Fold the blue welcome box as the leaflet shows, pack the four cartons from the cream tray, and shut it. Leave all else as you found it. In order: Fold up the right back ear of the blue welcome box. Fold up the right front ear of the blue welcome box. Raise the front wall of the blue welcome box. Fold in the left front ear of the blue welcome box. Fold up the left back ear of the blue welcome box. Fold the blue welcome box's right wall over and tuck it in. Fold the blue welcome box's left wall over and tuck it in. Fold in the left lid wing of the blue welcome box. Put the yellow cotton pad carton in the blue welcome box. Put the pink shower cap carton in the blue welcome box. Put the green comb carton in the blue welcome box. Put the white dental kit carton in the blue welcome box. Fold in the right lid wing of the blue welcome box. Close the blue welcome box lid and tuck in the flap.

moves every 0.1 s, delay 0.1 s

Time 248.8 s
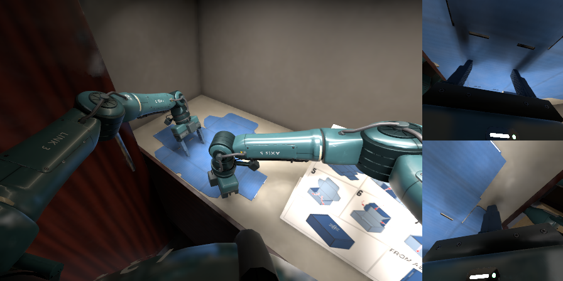C542 R508627321506600496527494404000e573550300 L482625375533590473563500577085e439549325 E512542

R494483508501502502500
R491480510502505503500
R487481513504511505500
R483485517506515507500
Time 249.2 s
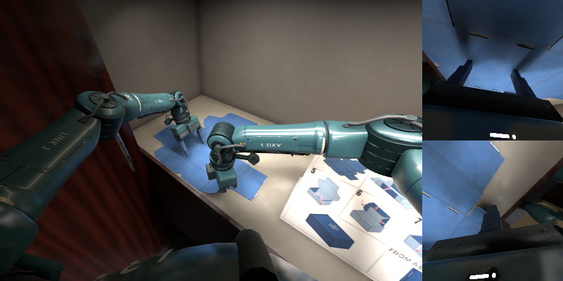C542 R506619323503600498520497402000e573546300 L482625375533590473563500577085e439550325 E512542

R481491519507517509500
R480498521507518509500
R481503519505518509500
R482503517504517509500
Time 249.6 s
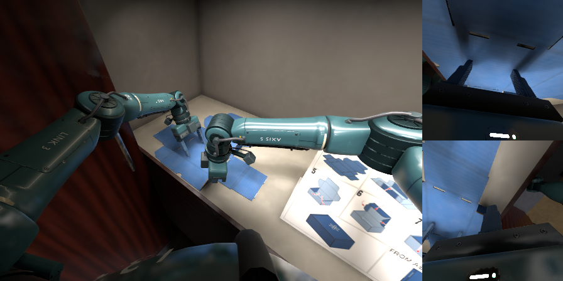C542 R498616330491599507494507400000e572546300 L483625375533590473564500577085e439549325 E512542

R483505516504517509500
R484508517504517509500
R484514517503517510500
R484518517502516510500
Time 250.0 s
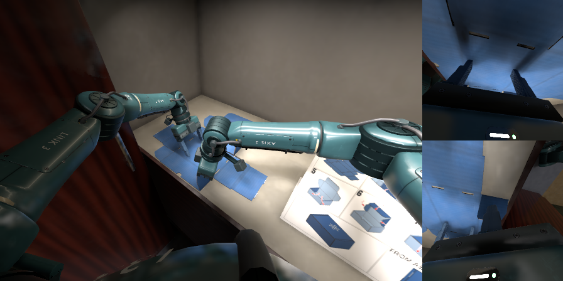C542 R491618335481597516469509406000e571551300 L482625375533590473564500577085e439549325 E512542

R487520514501511507500
R490519511501505503500
R495513507
hold
